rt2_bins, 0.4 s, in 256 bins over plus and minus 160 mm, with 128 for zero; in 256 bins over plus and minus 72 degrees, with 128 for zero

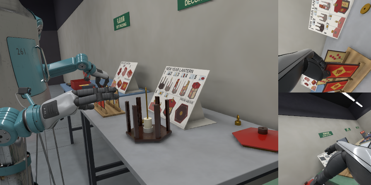R 380 -224 265, 78 61 -13, 60 -68 43, 96, tips 15 -12 123, 21 106 124, 4 106 125. L 277 560 175, -14 53 -84, -92 -38 -9, 2, tips 15 -37 124, 22 -52 126, 4 -55 126. Base. Camera 465 -773 385, 2 98 -19, 100 -4 -7

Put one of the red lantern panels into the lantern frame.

0 128 128 128 128 128 128 0 128 128 128 128 128 128 128 128 128 132 126 145 128 128 127 255 128 128 128 128 128 128 128 128 128 128 128 128
